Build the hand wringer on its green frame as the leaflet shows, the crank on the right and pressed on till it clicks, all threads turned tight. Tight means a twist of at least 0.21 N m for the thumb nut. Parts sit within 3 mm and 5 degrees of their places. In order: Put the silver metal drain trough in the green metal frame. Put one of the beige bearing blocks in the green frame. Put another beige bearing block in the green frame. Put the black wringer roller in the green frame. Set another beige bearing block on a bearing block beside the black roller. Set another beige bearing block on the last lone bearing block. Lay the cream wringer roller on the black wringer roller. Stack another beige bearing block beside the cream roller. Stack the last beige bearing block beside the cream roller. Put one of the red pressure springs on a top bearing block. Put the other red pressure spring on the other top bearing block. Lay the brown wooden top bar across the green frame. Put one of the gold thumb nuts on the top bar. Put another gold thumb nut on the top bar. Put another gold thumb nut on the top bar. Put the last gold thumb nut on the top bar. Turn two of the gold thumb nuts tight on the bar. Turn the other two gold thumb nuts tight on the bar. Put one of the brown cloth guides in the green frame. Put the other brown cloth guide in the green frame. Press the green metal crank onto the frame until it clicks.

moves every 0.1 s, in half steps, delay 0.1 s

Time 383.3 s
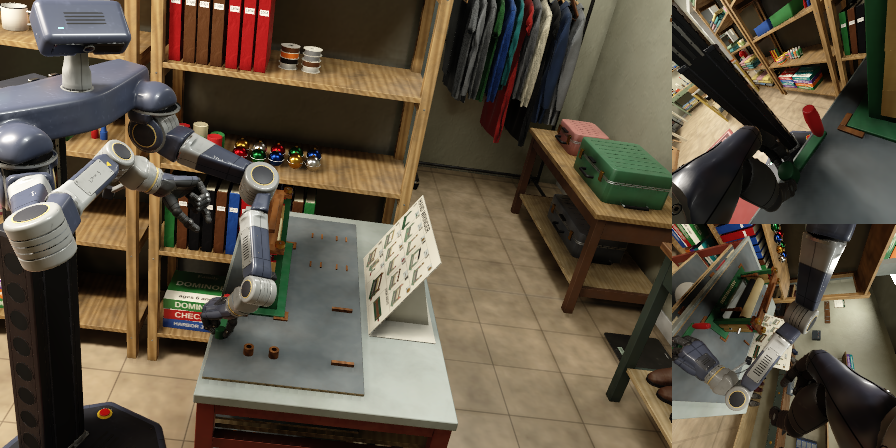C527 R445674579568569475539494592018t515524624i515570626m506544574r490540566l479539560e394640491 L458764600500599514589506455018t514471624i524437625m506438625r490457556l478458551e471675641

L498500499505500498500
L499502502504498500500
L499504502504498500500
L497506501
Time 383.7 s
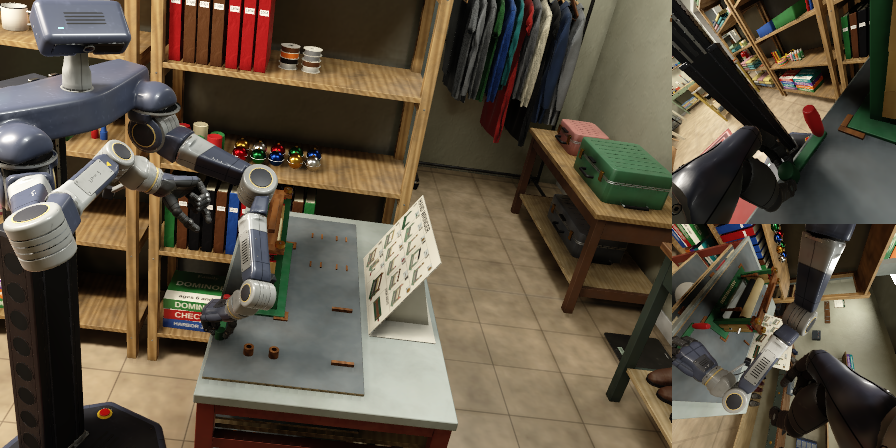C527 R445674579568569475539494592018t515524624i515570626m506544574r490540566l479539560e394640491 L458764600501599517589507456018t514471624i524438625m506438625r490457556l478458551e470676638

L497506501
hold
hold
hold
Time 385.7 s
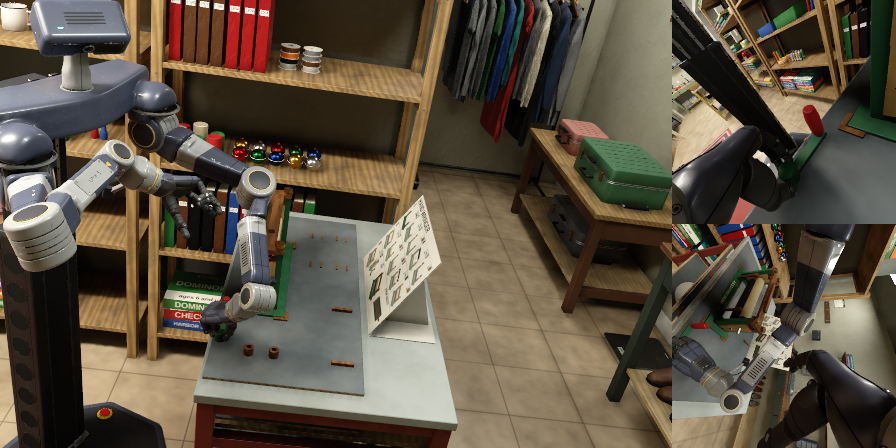C527 R445674579568569475539494592096t515488623i523606624m507606625r490540566l479539560e394640491 L458765600501598518589507456021t514473624i524436626m505438625r490457556l478458551e469677638

Lt500503500i500497500m500496500
Lt500508500i500492500m500491500r500501502l500501501
Lt500509500i500490499m501487500r500503503l501503503
Lt501506500i500493499m501491500r500502506l501502505
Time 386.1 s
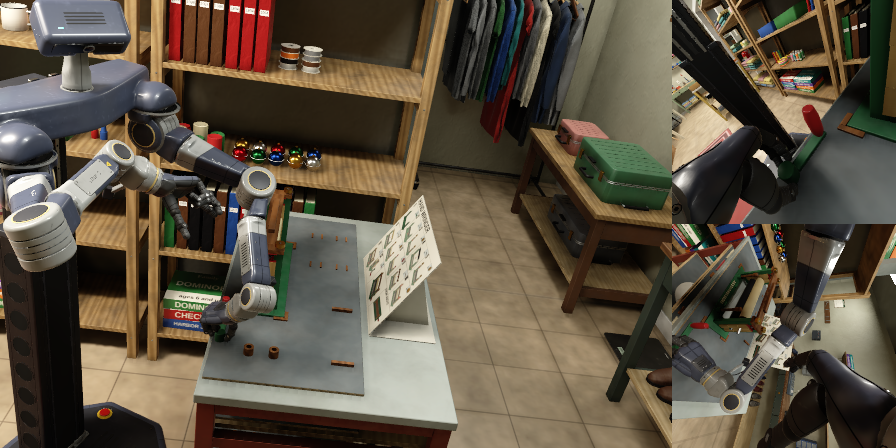C527 R445674579568569475539494592096t515488623i523606624m507606625r490540566l479539560e394640491 L458766600501598518589507456040t514481624i524426625m506426625r490459558l479460553e469677638

L497498501i500497500m501496500r500501504
Ll500500502
L498486499r500500502l500500503
L497466496
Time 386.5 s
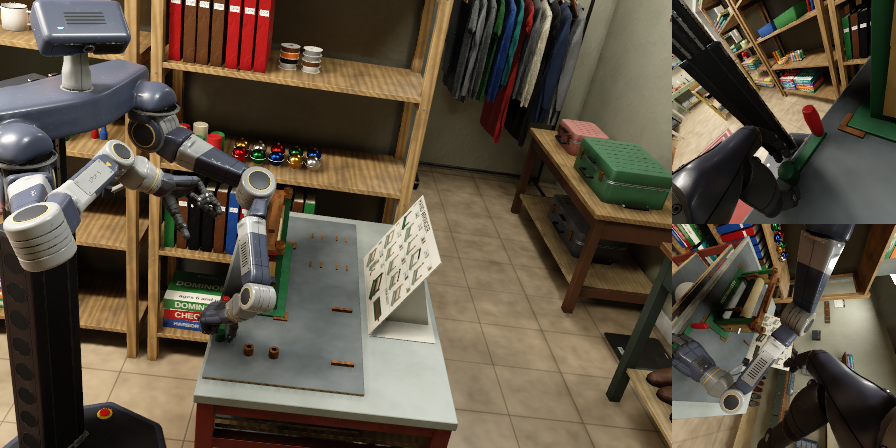C527 R445674579568569475539494592096t515488623i523606624m507606625r490540566l479539560e394640491 L458763600501598518589507456043t515482624i524425626m507424625r490459562l478461557e470676638

L496444498r500500502l500500503e513466509
L496428503r500500502e516454517
L492416521r500500502e519450534
L485406544r500500502e520442559
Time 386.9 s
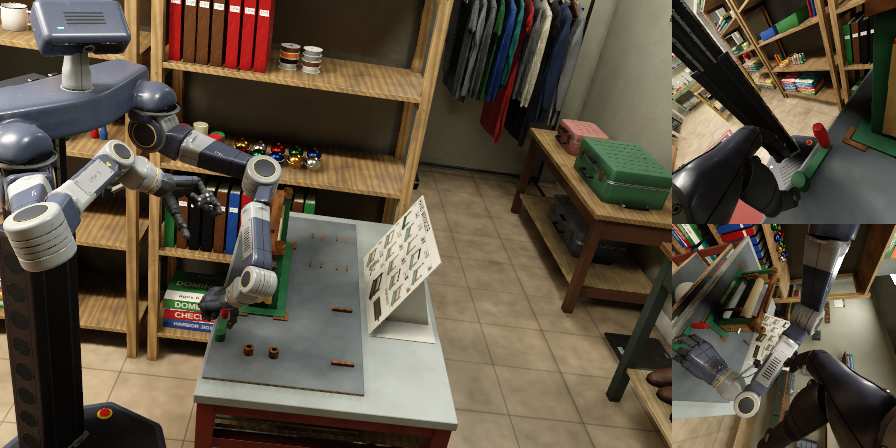C527 R445674579568569475539494592096t515488623i523606624m507606625r490540566l479539560e394640491 L457749601501598518589507456042t515482624i524425626m507424625r490460565l478461559e473666643

L481400560e515440577
L482396567e508438578
L482394567e502434577
L480394566e492432574
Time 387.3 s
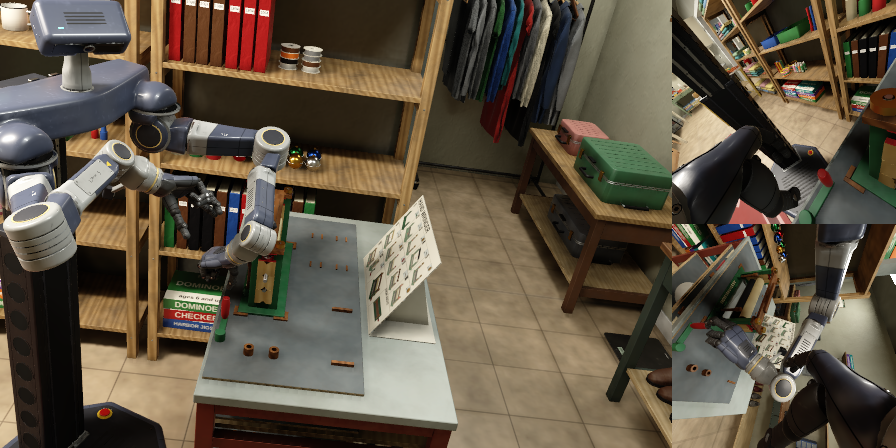C527 R445674580568569475539494592096t515488623i523606624m507606625r490540566l479539560e394640491 L454726615501598517589506456042t515482624i524425626m507424625r490460566l478461559e475652661

L480400562e486436569
L482412554e482442558
L488432541e481436538
L490452529e483444521
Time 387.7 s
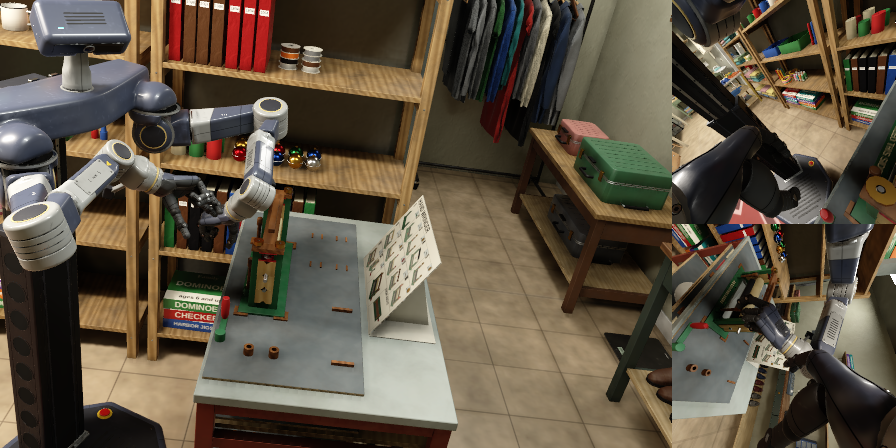C527 R445674580568569475539494592096t516488623i523606624m507606625r490540566l479539560e394640491 L450706628501598517589507456042t515482624i524425626m507424625r490460566l478461559e471637675

L494472517e489468513
hold
L497498501
hold
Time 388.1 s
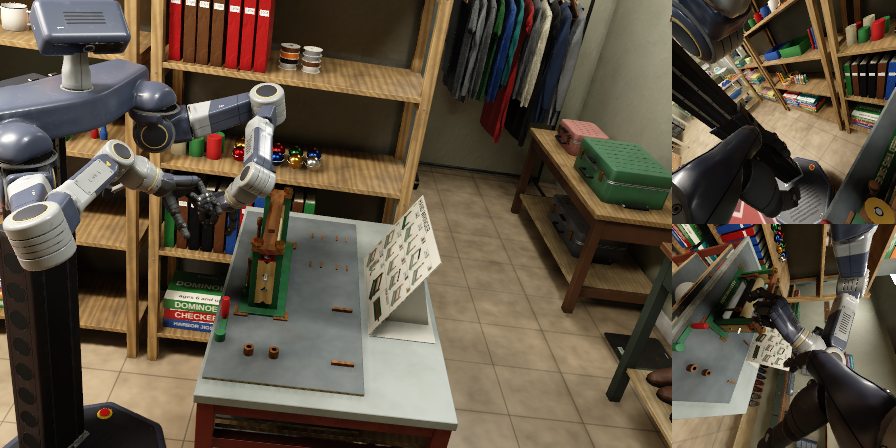C527 R446674580568569475539494592096t516488623i523606624m507606625r490540566l479539560e394640491 L449703629501598518589507456042t515482624i524425626m507424625r490460566l478461559e470633676

hold
Le503512499
Le505532507
Le505542512
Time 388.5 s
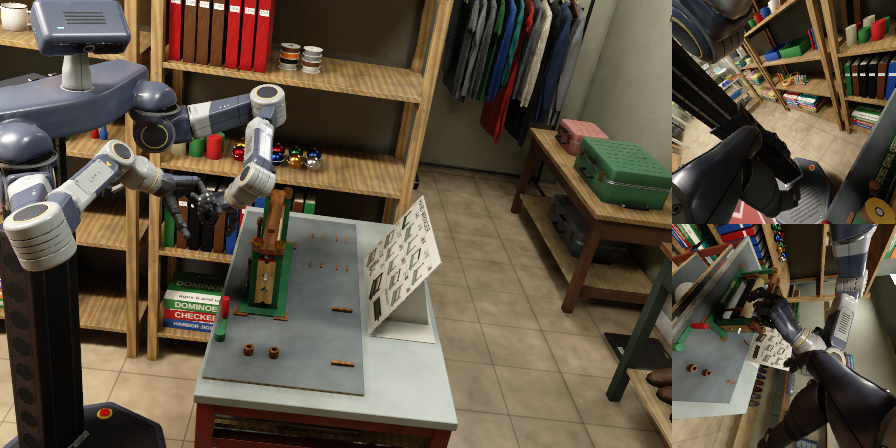C527 R445674579568569475539494592096t516488623i523606624m507606625r490540566l479539560e394640491 L449703629501598518589507456042t515482624i524425626m507424625r490460566l478461559e470636677

L500500500e504536504
hold
hold
hold
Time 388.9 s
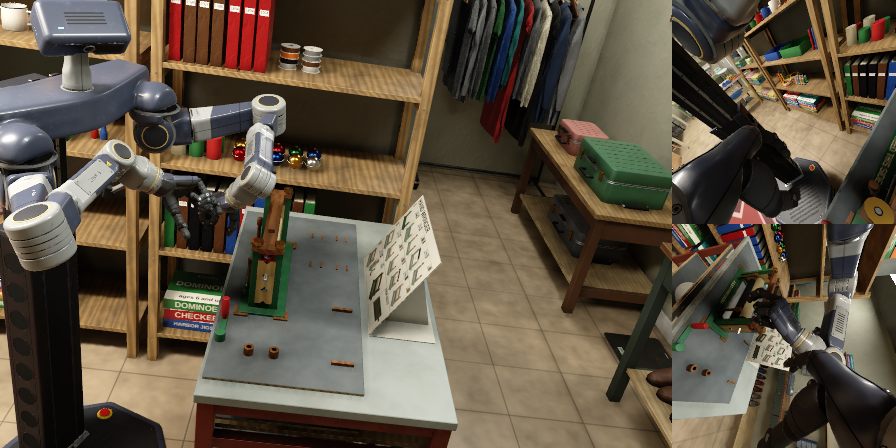C527 R445674580568569475539494592096t516488623i523606624m507606625r490540566l479539560e394640491 L450703629501598518589507456042t515482624i524425626m507424625r490460566l478461559e471640678

B500500501
B499500510
B497500525
B494499540
B492499552
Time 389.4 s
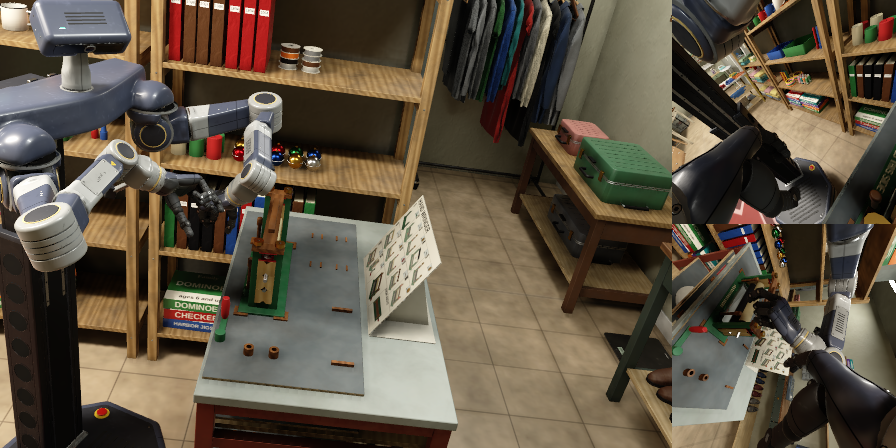C527 R447674588570569482531494595096t516488623i523606624m507606625r490540566l479539560e401640494 L446704637499598518593507464042t515482624i524425626m507424625r490460566l478461559e464640686

B492499561
L496498503 B492499566
B491498566
B491499561
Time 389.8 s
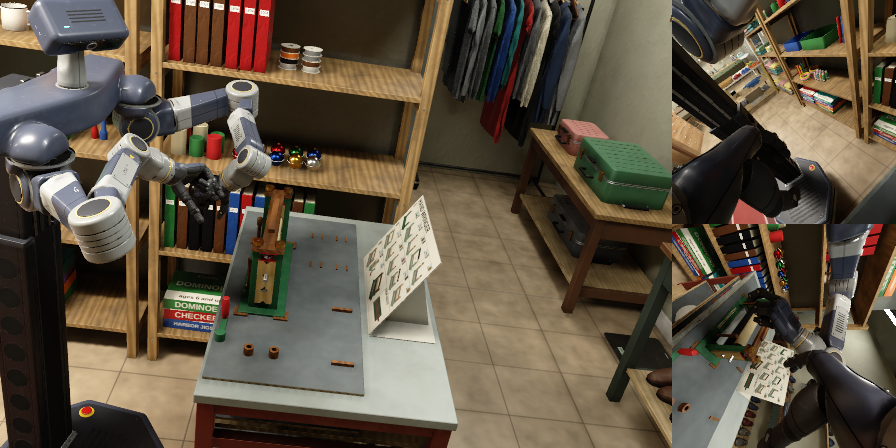C527 R446674604572569494514494599096t516488623i523606624m507606625r490540566l479539560e420640505 L437703653496598517598507481042t515482624i524425626m507424625r490460566l478461559e444640706

B493499552
B495499540
B497499525
B499500510
